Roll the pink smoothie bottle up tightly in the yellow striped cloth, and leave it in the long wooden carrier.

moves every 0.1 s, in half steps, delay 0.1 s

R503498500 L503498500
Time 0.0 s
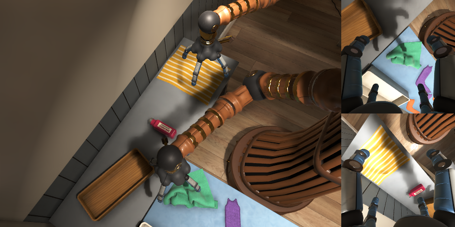C565 R526769434500600500449500414195t500390679i609500679m500609679r391500679e617706483 L488780307500600500551500586195t500610679i610500679m500390679r390500679e568716373

Re501510488
R501498498e508528471
Re511536460
Re510536457
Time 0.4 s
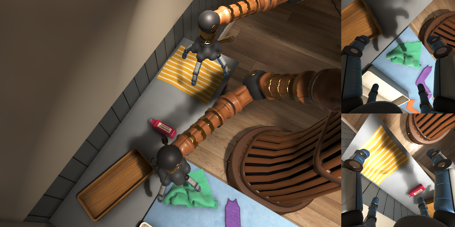C565 R526769434500600500449500414195t500390679i609500679m500609679r391500679e619709480 L488780307500600500551500586195t500610679i610500679m500390679r390500679e568716373

Re510534457
Re509532456
Re508528458
Re505526458
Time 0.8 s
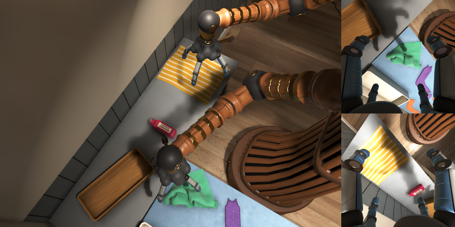C565 R526769433500600499449500414195t500390679i609500679m500609679r391500679e622717470 L488780307500600500551500586195t500610679i610500679m500390679r390500679e568716373

Re505524458
Re505522458
Re504520460
Re502518461
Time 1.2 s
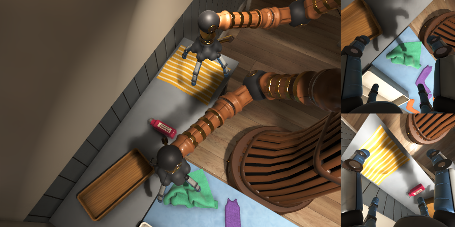C565 R526769434500600499449500414195t500390679i609500679m500609679r391500679e624723461 L488780307500600500551500586195t500610679i610500679m500390679r390500679e568716373

Re501516463
Re501514463
Re500512464
Re499510466
